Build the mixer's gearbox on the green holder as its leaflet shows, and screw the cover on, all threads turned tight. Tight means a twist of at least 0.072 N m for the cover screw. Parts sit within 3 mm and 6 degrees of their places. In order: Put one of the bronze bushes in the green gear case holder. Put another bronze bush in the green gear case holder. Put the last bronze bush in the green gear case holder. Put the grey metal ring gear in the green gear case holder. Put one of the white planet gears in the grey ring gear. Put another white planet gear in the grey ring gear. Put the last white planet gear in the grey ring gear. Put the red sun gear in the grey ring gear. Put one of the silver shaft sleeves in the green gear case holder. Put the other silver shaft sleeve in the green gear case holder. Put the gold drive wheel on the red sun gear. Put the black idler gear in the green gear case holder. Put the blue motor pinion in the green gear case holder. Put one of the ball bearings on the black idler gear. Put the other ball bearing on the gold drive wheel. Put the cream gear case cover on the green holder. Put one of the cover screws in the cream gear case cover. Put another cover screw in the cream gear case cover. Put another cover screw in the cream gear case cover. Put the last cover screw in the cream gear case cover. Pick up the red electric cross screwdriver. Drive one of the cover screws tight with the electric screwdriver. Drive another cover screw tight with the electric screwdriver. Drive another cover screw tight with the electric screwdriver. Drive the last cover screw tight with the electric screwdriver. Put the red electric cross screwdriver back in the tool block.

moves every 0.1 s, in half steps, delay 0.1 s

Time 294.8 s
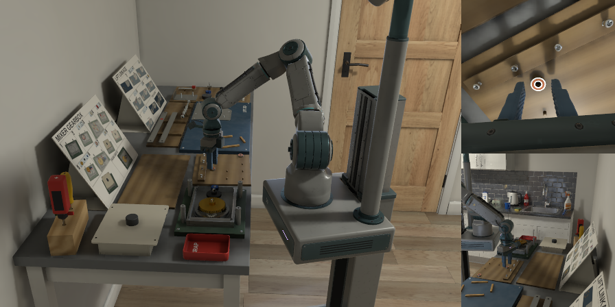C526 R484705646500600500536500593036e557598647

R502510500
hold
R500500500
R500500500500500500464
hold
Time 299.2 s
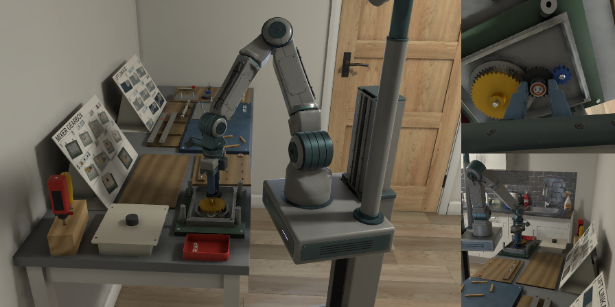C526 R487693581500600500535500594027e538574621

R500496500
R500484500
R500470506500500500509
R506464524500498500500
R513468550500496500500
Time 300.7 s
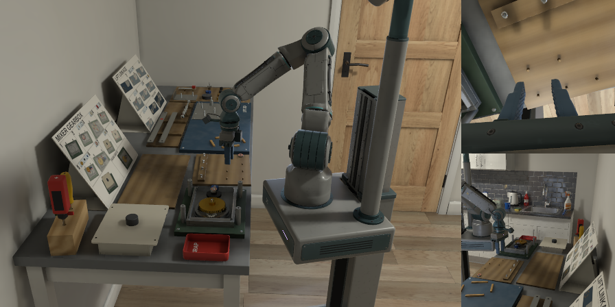C526 R502692637500600499523501597036e577587637

R531514616502492500500e542544524
R529514614502492500500e536544524
R529512610502492498500e528544524
R527512604502494500500e520540522
R523514588502496500500
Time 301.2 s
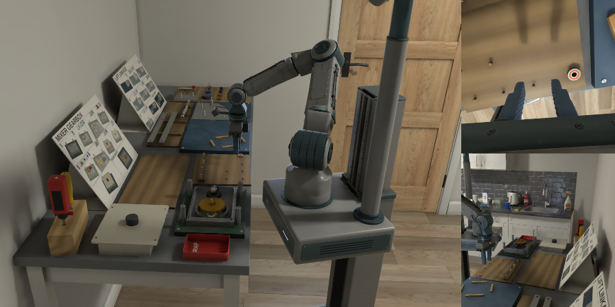C526 R509695663500600499517501599036e585596643

R517518568502496500500
R508518540
R504518518500498500500
R500510506
R500504502
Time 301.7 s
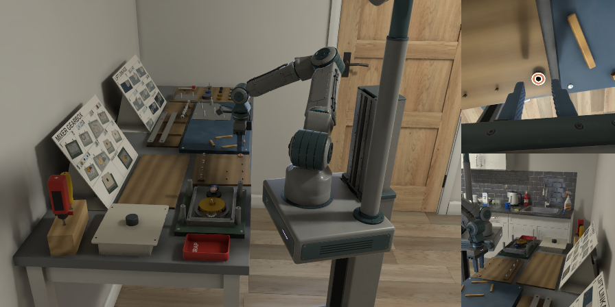C526 R512699675500600499514501599036e586603646

hold
hold
R500510498
R500520498
R500530498
R502534500
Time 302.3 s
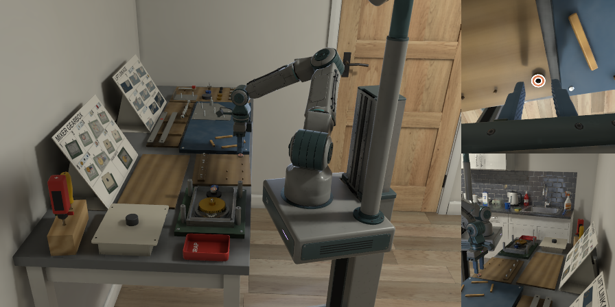C526 R512702675500600500514500599036e586605648

R502530498
R500520498
hold
hold
R500500500
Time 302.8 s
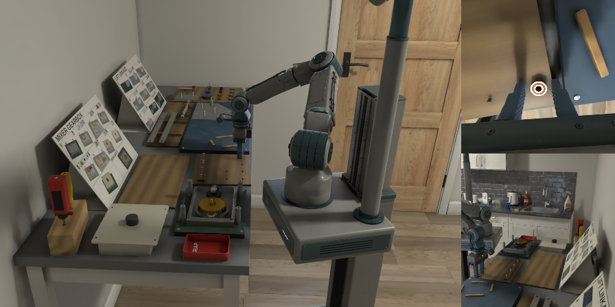C526 R512707675500600500514500599036e585607649

R500500500500500500464
hold
hold
hold
hold
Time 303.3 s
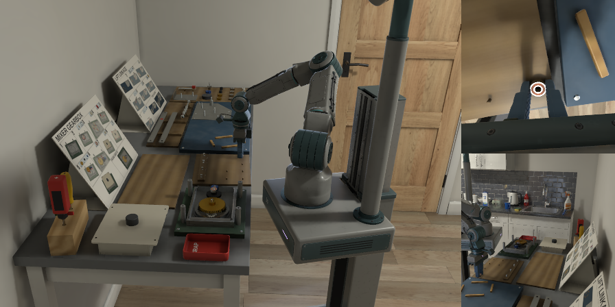C526 R512707675500600500514500599020e585607649

hold
R498486494
R496474482500496500500
R489470450500490500500
R483474418500484500500
R475476396500482500500
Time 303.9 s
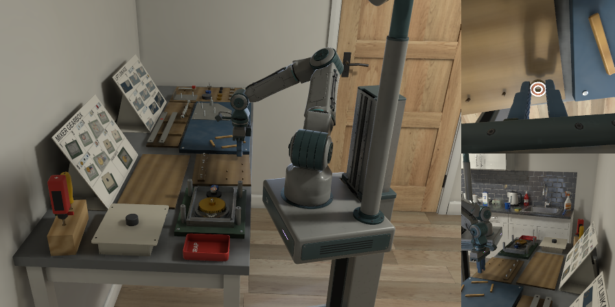C526 R510702666500600500508500600020e585602646

R475478388500480500500
R473480386500480500500
R473482386498480500500
R473482384498480500500e466474488
R473480384498478500500e462476490
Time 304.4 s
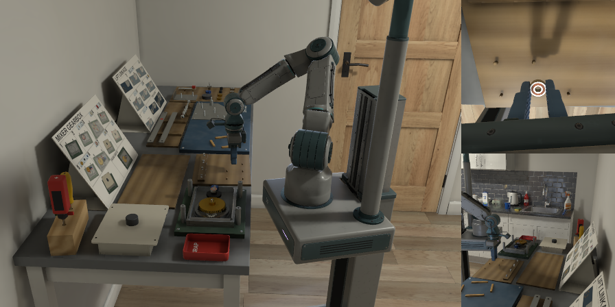C526 R503697637500600500491500600020e578593642

R473480386500478500500e454476489
R473480386500480500500
R475482386498480500500
R475480386498480500500
R473480386498478500500
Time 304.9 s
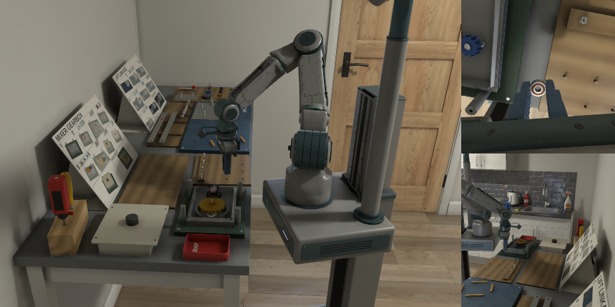C526 R497692608500600500473500596020e565586638

R471480386498478500500e420484481
R473482386498480500500e416488479
R473482388500480500500e412488473
R473482392500480500500e412490467
R475484398500480500500
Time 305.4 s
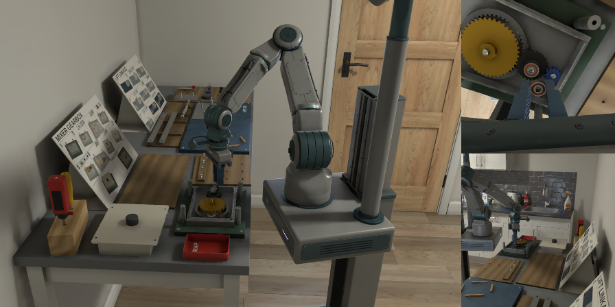C526 R491688582500600501457499590020e548582633

R481494414498484500500
R485502434498488500500
R490512460498494500500
R496514482
R500512496
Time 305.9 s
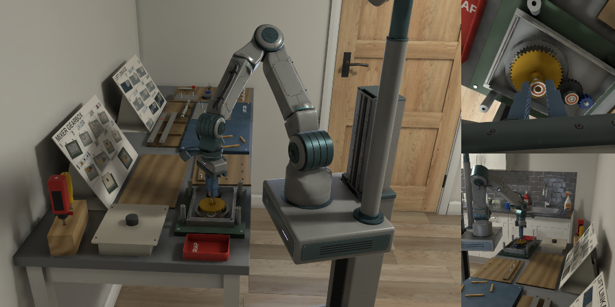C526 R487688565500600500448500585020e530581625

R500504500500498500500
hold
hold
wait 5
R500506500
R500510500
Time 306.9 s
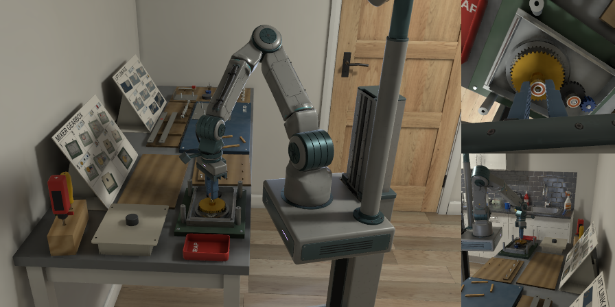C526 R487689565500600500447500585020e529581624

R500516498
R500518498
R500516500
R500512500
hold
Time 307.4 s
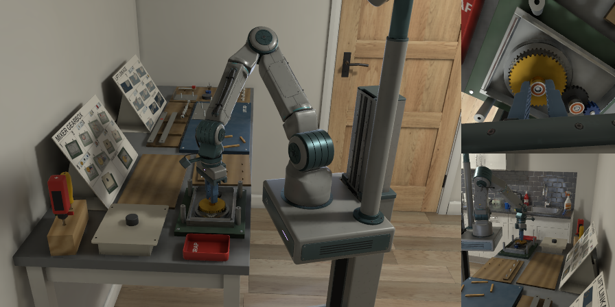C526 R486693565500600500447500585020e525583624

hold
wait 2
R500502500500500500510
R500502500500500500507
hold
hold
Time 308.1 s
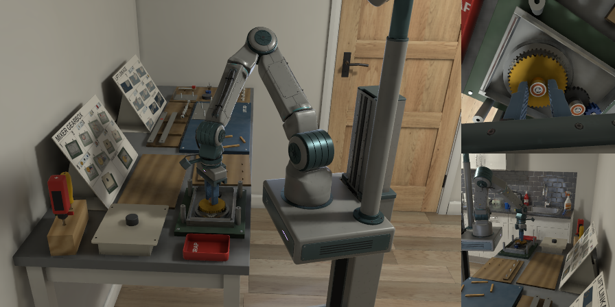C526 R486693565500600500447500585027e525583624

R500492500
R500480500
R490468498500500500529
R474458492500498500500e506498502
R448462483500496500500e480508496
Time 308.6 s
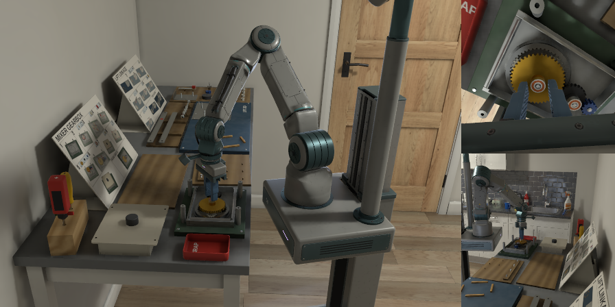C526 R485689564500600500447500585041e527581624

R422478473500494500500e446520487
R404492467500492500500e424530479
R398496465500492500500e418534473
R398496465500492500500e422536471
R396494465500492502500e424538467
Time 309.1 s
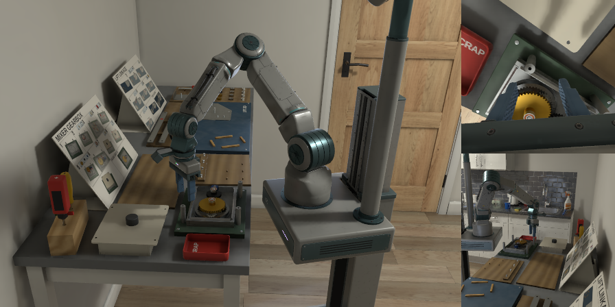C526 R462684556501600500441501581056e510589619

R394496463500492502500
R396496465500492502500
R402496467500492500500
R408496469500492502500
R420498471500492502500
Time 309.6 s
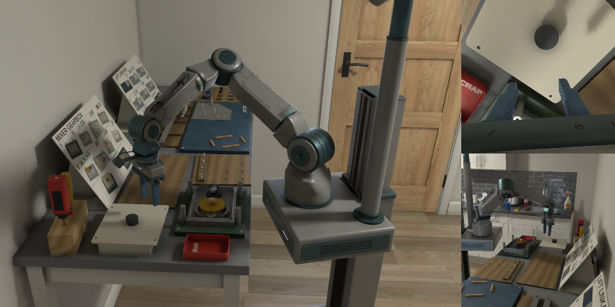C526 R436683547501600500436501577056e493599609

R436504477502494502500
R456510485
R476514494
R490512498
hold
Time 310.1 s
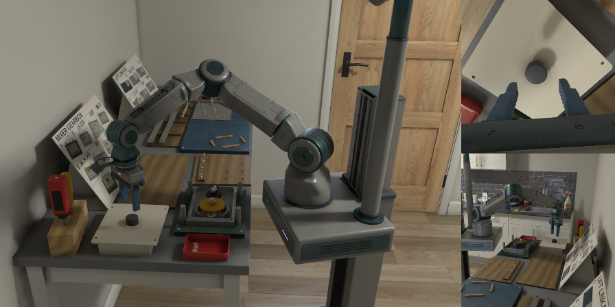C526 R426685544501600501434500575056e487604603

hold
hold
R502508500
R502520498
R502538496500498500500
R502548494
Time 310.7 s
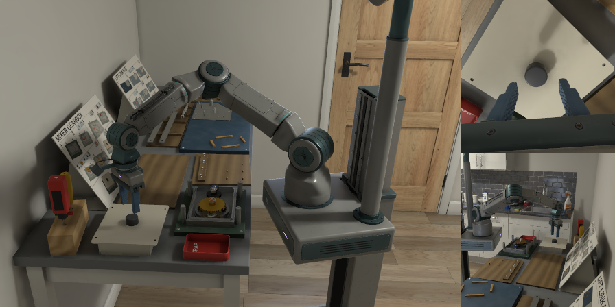C526 R426688544500600501434500575056e486606603

R502550496
R502540498
R502528500
R500518500
hold
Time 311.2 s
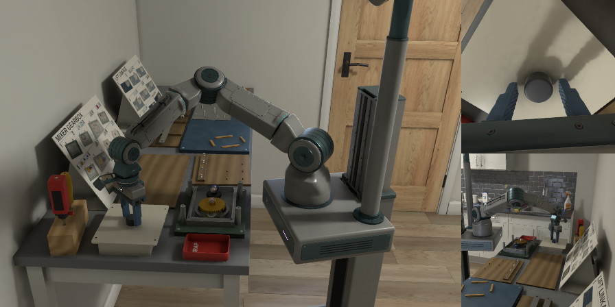C526 R427698543500600501433500574056e484610603

hold
hold
R500500500500500500460
R500500500500500500460
R500500500500500500460
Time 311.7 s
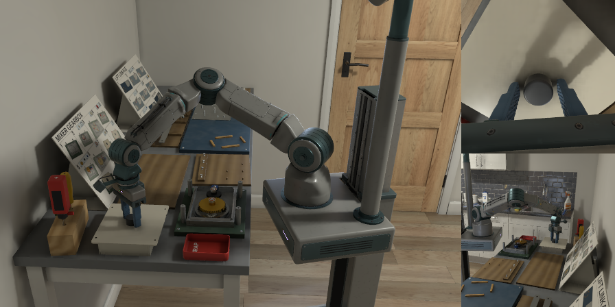C526 R427699543500600501433500574037e483610603

R500500500500500500490
R500500500500500500490
R500500500500500500490
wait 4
R500486500
R504470502
R520440510
R538420518
R560412529
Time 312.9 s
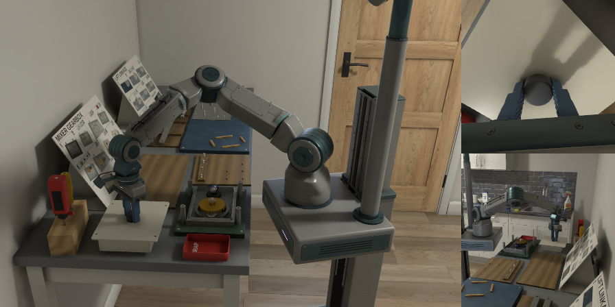C526 R429692544500600501433500574037e488604606

R574420535
R586436543
R593452547
R599472549e585458551
R603484549
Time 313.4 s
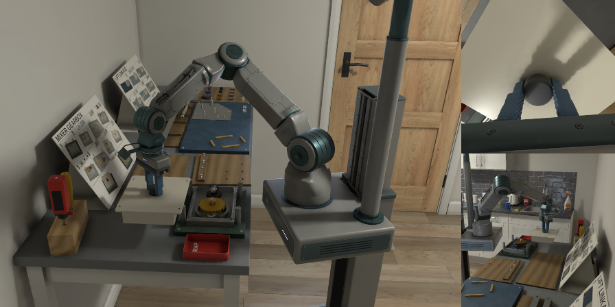C526 R446677553500600500433500574037e503591614

R605492549
R605492549
R603494549e598478541
R597496549
R586506543
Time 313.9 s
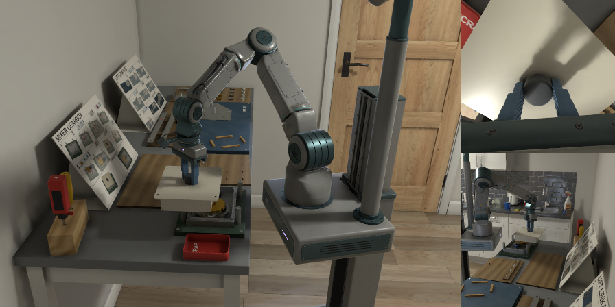C526 R475675566500600501433499574037e532583628

R568516533
R542534518
R520544508e494512510
R506538502e480514506
R502522500e484512502
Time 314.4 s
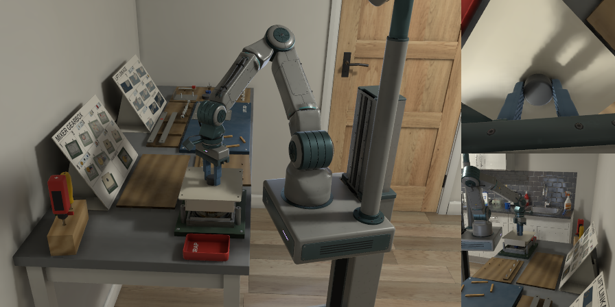C526 R487683572500600501433500574037e537584631

R502508500e494502500
Re500500500
hold
hold
R498500500
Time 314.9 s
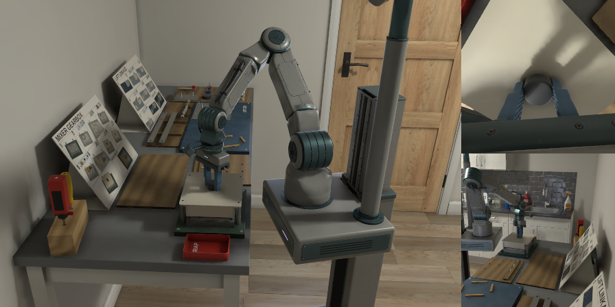C526 R487685572500600501433500574037e537584631

R498506500
R498510500500500498500
R500510500
R500510500
R502508500
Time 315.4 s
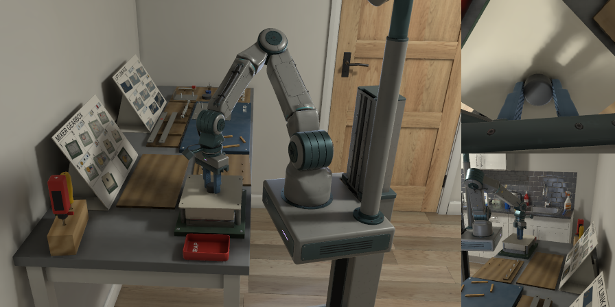C526 R487688572501600501433500574037e534585631

hold
hold
R500498500
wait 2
R500502500500500500513
hold
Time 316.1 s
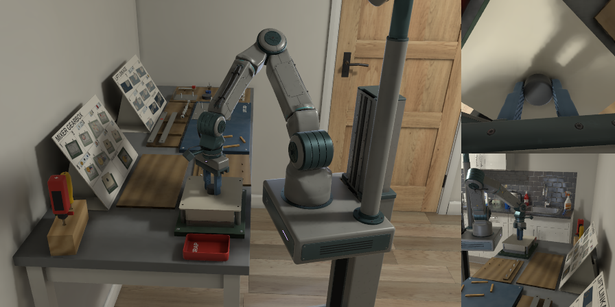C526 R487689572500600501433500574050e534585631

hold
hold
R500494500
R500486500
R500476500
R500466500
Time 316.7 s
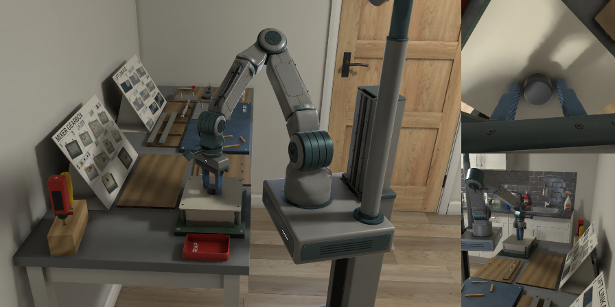C526 R487688572501600501433500574050e534585631

R500466500
R500476500
R500488500
hold
hold
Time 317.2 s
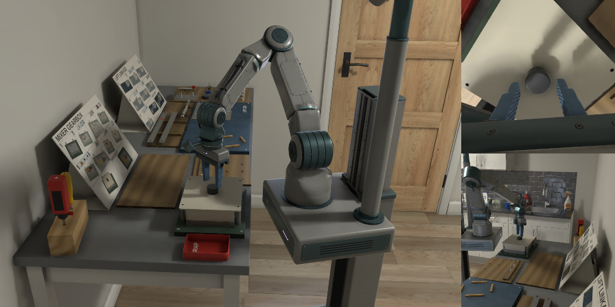C526 R487681572501600501433500574050e539583631

hold
B496500505
B487500519
R502498498 B473499540
B462498560
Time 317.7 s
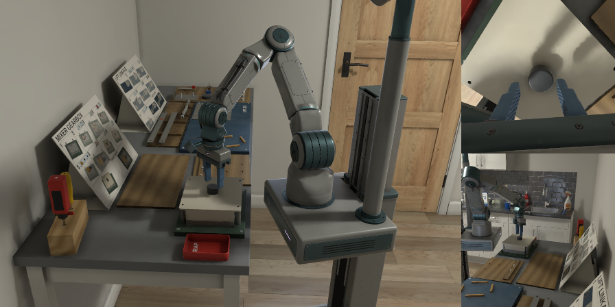C526 R489681571501600501432500573050e540583631

R504498498 B456497570
B458497566
B466497554
B480498533
hold
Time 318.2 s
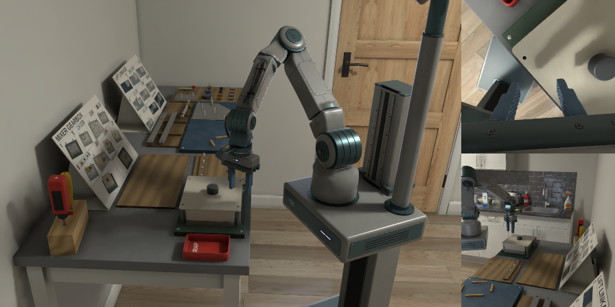C526 R510681559500600501419500558050e547582628

R496502500
hold
hold
hold
hold
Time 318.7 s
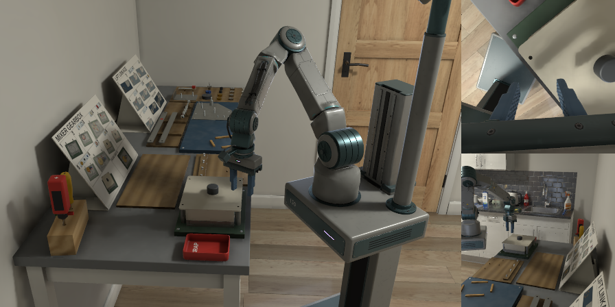C526 R510681559500600501418500558050e547582627

hold
hold
R494502512500504500470 B500500500
R486504530500510500500
R471506556500518500500
